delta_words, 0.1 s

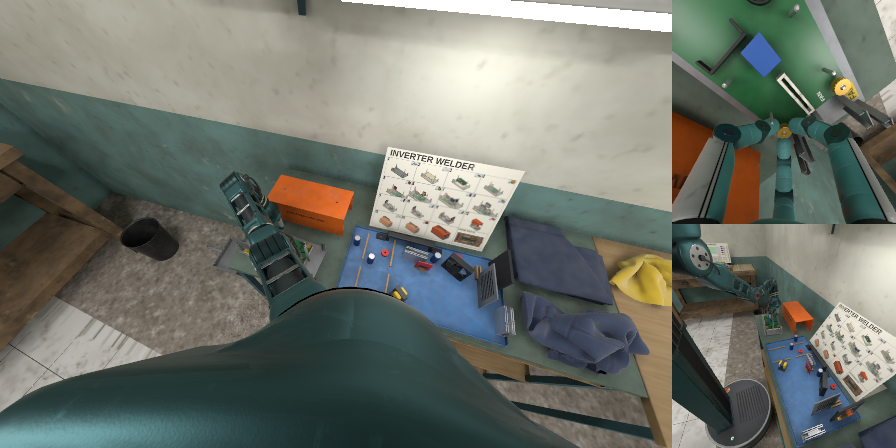R -253 714 428, -18 98 2, -98 -18 6, 15, tips 0 -16 151, 13 8 152, -15 9 152. Base. Camera 754, 0 84 54, 100 0 0

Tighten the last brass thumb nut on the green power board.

R right 0 ccw 15 open 1t500499501i499499500m501500500 B500500500
